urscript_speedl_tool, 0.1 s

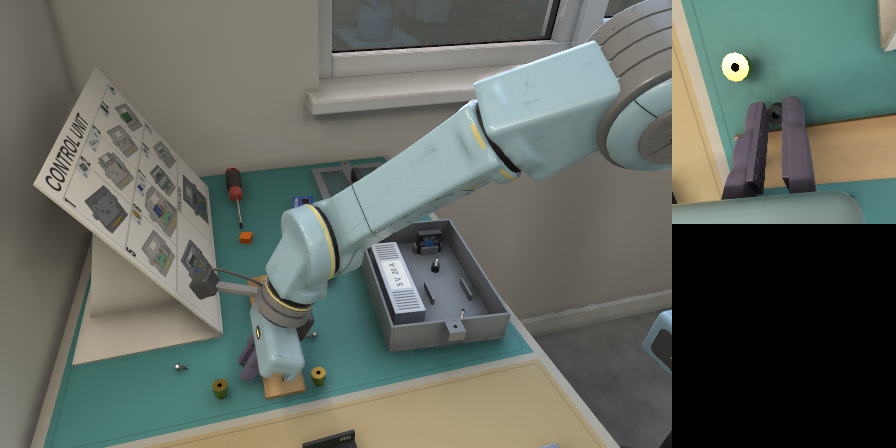R -106 471 384, -48 87 -14, -26 1 97, 12. Base. Camera 495, 0 57 82, 100 -1 0

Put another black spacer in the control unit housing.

speedl(in_tool([-0.037, 0.003, -0.156, -0.05, -0.01, 0.08]), a=5)
rq_move(224)
set_base([0.000, 0.000, 0.00])
